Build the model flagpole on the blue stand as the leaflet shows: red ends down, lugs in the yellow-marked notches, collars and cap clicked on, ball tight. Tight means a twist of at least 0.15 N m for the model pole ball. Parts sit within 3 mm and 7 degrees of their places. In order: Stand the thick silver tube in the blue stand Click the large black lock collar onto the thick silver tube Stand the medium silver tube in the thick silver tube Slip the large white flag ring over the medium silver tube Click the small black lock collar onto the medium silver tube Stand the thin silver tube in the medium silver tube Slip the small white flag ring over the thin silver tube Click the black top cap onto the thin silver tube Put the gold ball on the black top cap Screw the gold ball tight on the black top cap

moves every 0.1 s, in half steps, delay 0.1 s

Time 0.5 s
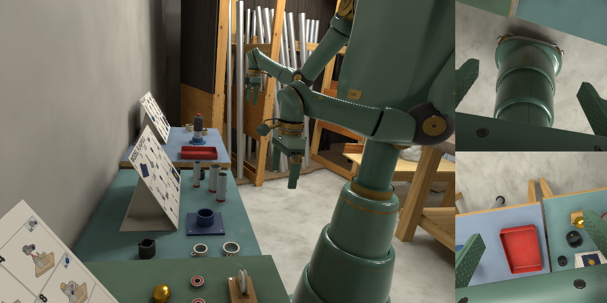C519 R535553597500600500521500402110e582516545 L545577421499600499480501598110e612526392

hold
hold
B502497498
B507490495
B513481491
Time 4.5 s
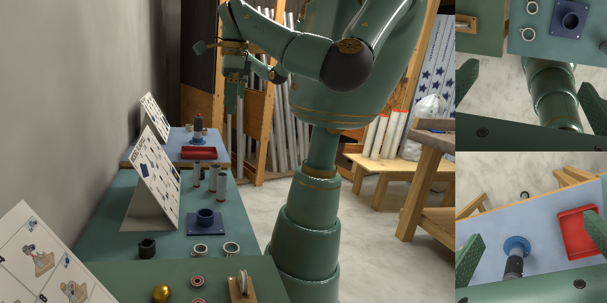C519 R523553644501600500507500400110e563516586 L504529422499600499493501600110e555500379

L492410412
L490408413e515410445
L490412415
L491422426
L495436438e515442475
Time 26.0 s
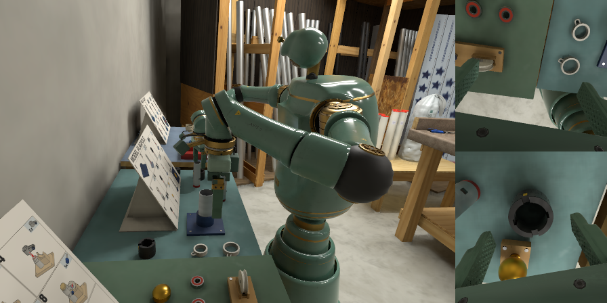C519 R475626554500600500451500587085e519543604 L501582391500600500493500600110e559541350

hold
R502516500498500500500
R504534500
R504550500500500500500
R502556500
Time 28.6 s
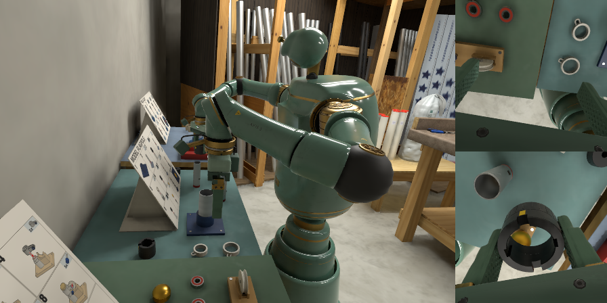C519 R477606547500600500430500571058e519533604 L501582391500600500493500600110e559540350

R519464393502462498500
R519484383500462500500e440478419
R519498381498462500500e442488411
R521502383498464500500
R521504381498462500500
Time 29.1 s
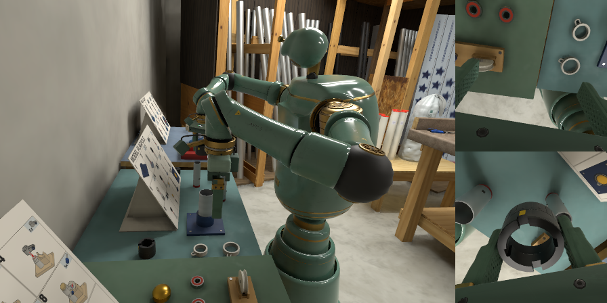C519 R482597515500600500408500539058e504527586 L501582391500600500493500600110e559540350

R519504381498462500500
R522504379498462500500
R521504381500464500500
R519504383498464502500
R519504383498466502500
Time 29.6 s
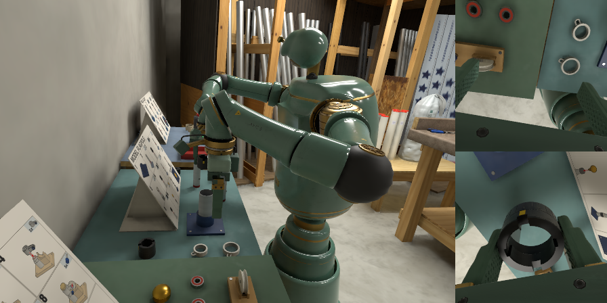C519 R487598484500600501400500506058e494527557 L501582391500600500493500600110e558541350

R517506395498474500500
R514510411498484500500
R511512434498492502500
R506512460
R501508482
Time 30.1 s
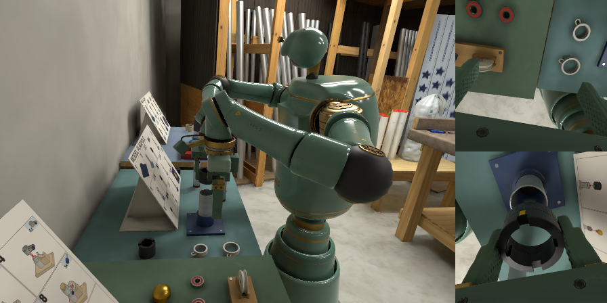C519 R491600460500600500401500488058e494529532 L501582391500600500493500600110e559541350

hold
R500500500
hold
R500502500
R500514498498498500500
R502528496
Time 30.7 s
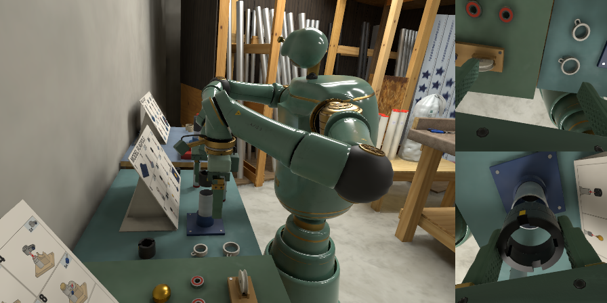C519 R491602459500600500401500488058e495531529 L501582391500600500493500600110e559541350

R502534498
R502534498
R502528498
R502520500
R500508500
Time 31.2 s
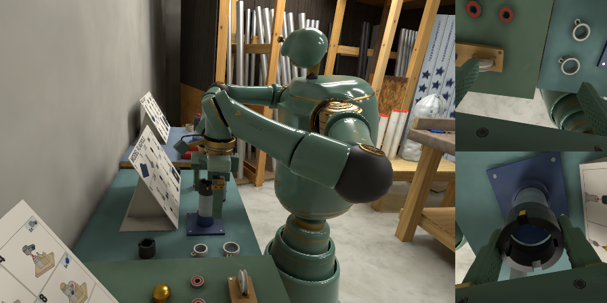C519 R491610458500600499401500487058e495536528 L501582391500600500493500600110e559541350

hold
hold
R502508500
R502518500
R500522500
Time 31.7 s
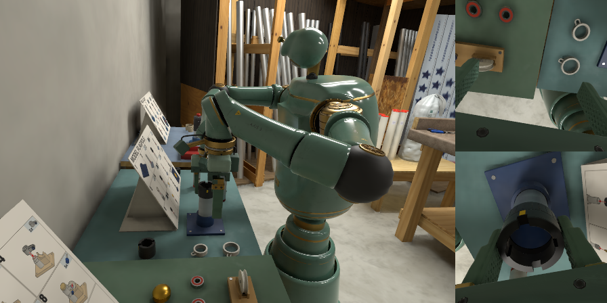C519 R491612458500600499401500487058e495537528 L501582391500600500493500600110e559540350

R500518502
R500518502
R502518500
R500518500
hold
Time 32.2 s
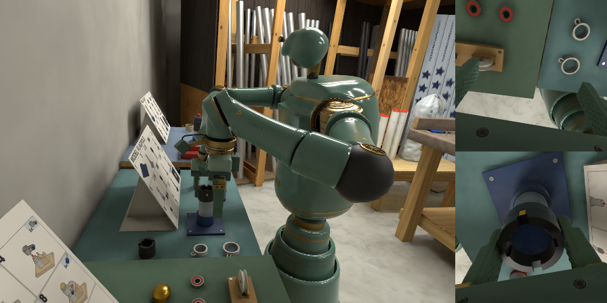C519 R491615458500600499401500488058e495539528 L501582391500600500493500600110e559540350

R500510502
R500504502
R500502500
hold
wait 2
R502502502500500500520
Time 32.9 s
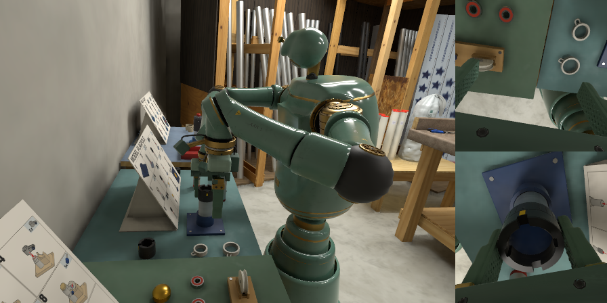C519 R491615458500600499401500487058e495539528 L501582391500600500493500600110e559541350

hold
hold
hold
R500496500
R500484500
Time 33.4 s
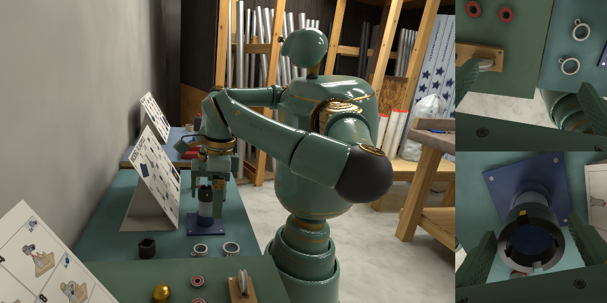C519 R492616458500600499401500487078e495540528 L501582391500600500493500600110e559541350

R500468500
R502444506500502500500
R505432518500508500500
R516442551500528500500
R526468587500548500500e490484590
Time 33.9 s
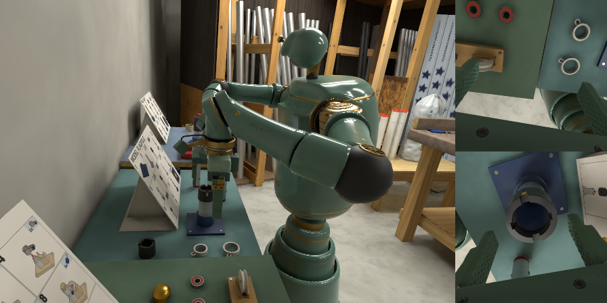C519 R492603461499600499400499492078e494533531 L501582391500600500493500600110e559540350

R529488607500560500500e493502606
R531502612502564498500
R533510610502564498500
R531514606502562498500
R528518595502554498500
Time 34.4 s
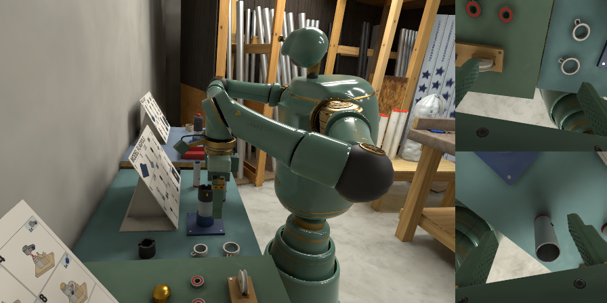C519 R500602488499600499411500546078e494532557 L501582391500600500493500600110e559540350

R524522579502542498500
R516526551502524498500
R509524526502510498500
R504514510
R502506504
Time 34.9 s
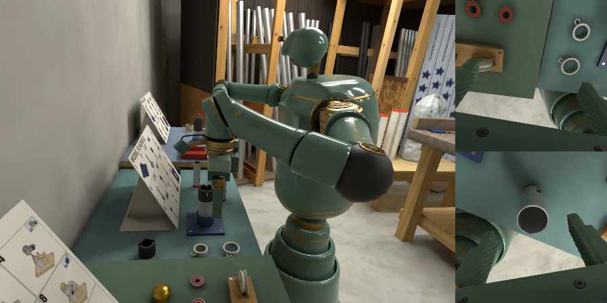C519 R504608503500600500426500568078e498537574 L501582391500600500493500600110e559540350

hold
hold
R502518500500500500489
R502538502
R500556502
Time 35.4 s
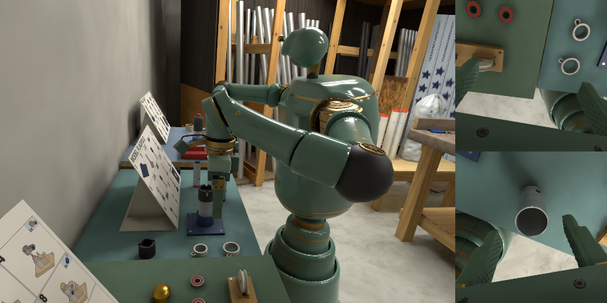C519 R504611503500600500426500567067e498538574 L501582391500600500493500600110e559540350

R500562500
R502554500
R500538500
R500518502500500502500
hold
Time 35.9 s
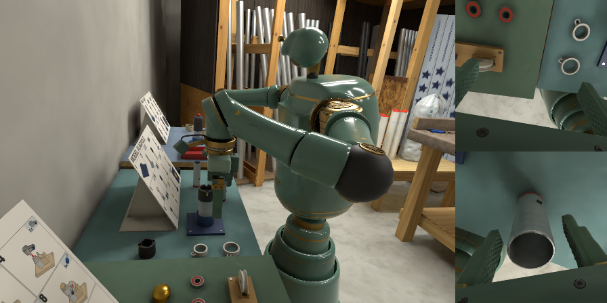C519 R504624504501600500426500568067e498547572 L501582391500600500493500600110e559540350

R502500500
hold
R502500500500500500460
R500498500500500500460
R500498500500500500460
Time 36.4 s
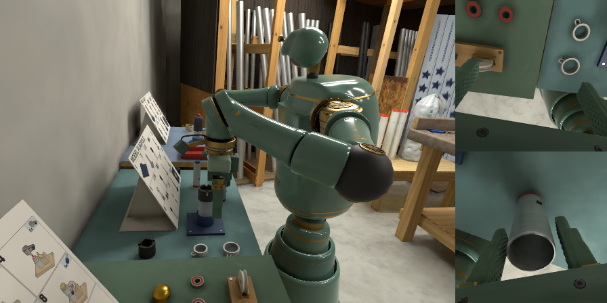C519 R504624504500600500426500568041e498547572 L501582391500600500493500600110e559540350

R500498500500500500490
R500496500500500500490
R500480500500500500490
R500458496500506500500
R497432480500524500500
R492412462500546500500
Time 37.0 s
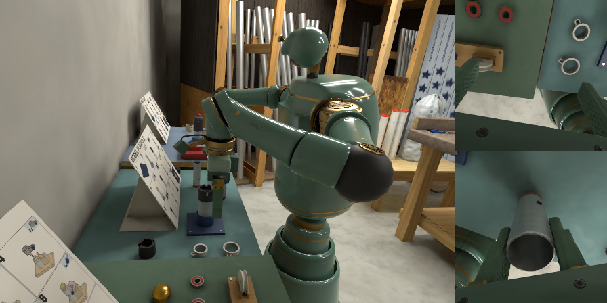C519 R504620503500600500427500569041e498545573 L501582391500600500493500600110e559540350

R485404439500570500500
R479406423500586500500
R476412411500592500500
R474416405500592502500
R476420403500592502500
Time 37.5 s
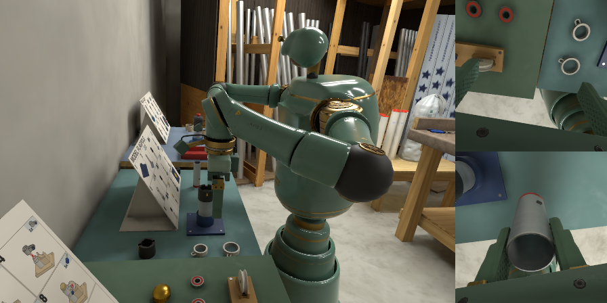C519 R499596487500600500484500599041e494537559 L501582391500600500493500600110e559540350

R476424405500590502500
R476440407498580502500
R476460413498566502500
R485494441498540502500
R493520474500518502500
